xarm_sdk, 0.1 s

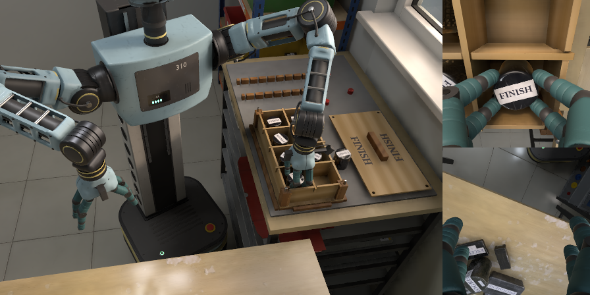R 364 -304 206, 0 0 -100, 0 100 0, 112, tips 19 -66 131, 19 66 131, -19 66 131, -19 -66 131. L 464 226 82, 0 0 -100, 92 -39 -1, 34, tips 19 24 131, 19 -26 131, -19 -25 130, -19 24 130. Base. Camera 956 -366 980, -58 38 -72, 53 85 2
right.set_servo_cartesian([363.6, -304.4, 206.4, 179.9, -0.1, -180.0])
right.set_gripper_position(850)
right.move_thumb(18.6, -65.8, 131.2)
right.move_index(18.6, 65.7, 131.2)
right.move_middle(-18.6, 65.7, 131.2)
right.move_ring(-18.6, -65.7, 131.2)
left.set_servo_cartesian([463.7, 225.8, 82.3, -179.7, -0.1, 66.9])
left.set_gripper_position(256)
left.move_thumb(19.0, 24.4, 130.6)
left.move_index(18.6, -25.5, 130.8)
left.move_middle(-18.6, -25.0, 130.5)
left.move_ring(-18.6, 23.7, 130.4)
base.move(0.0, 0.0, 0.0)

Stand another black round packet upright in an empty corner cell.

right.set_servo_cartesian([363.6, -304.2, 206.3, 179.9, -0.1, -180.0])
left.set_servo_cartesian([463.7, 225.7, 79.7, -179.8, -0.1, 66.9])
left.set_gripper_position(142)
left.move_thumb(19.1, 24.4, 131.6)
left.move_index(18.6, -26.5, 130.8)
left.move_middle(-18.6, -25.8, 130.7)
left.move_ring(-18.6, 24.7, 130.3)
base.move(-0.2, 0.1, 0.0)
